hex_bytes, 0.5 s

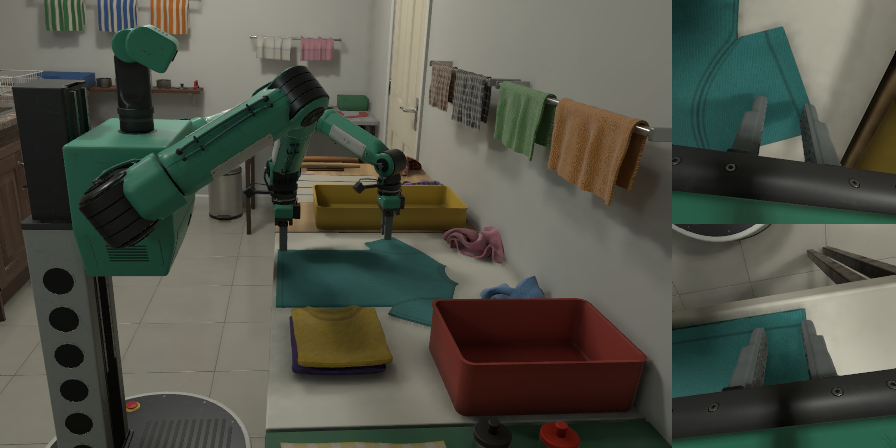R -124 581 1417, -1 100 0, -10 0 100, 32. L 166 577 1515, 1 100 0, -10 0 100, 32. Base. Camera 610, 1 34 94, 100 -3 0

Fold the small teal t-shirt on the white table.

7FE7F983F800800800B5D7FE80384D800800800B5D800800800
